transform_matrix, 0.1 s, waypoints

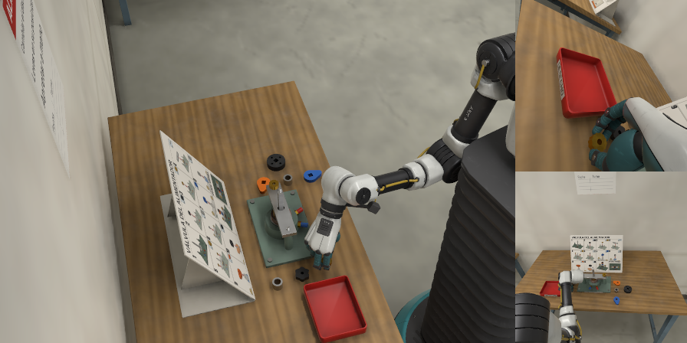R 476 -189 37, 1 0 -100, 82 58 1, 17, tips 15 30 124, 24 62 125, 5 63 125, -10 43 56, -22 42 51. Base. Camera 1062 681 1562, -28 -61 -74, -88 48 -5
matrix: -0.578 0.816 0.007 0.476 0.816 0.578 0.000 -0.189 -0.004 0.006 -1.000 0.037; gripper: 0.017; thumb: 0.015 0.030 0.124; index: 0.024 0.062 0.125; middle: 0.005 0.063 0.125; ring: -0.010 0.043 0.056; little: -0.022 0.042 0.051
base: 0.000 0.000 0.000

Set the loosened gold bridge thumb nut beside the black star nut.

matrix: -0.577 0.817 0.007 0.477 0.817 0.577 0.000 -0.190 -0.004 0.006 -1.000 0.017; gripper: 0.003; thumb: 0.018 0.058 0.113; index: 0.021 0.049 0.120; middle: 0.005 0.048 0.118; little: -0.021 0.040 0.052
base: 0.000 0.001 0.000
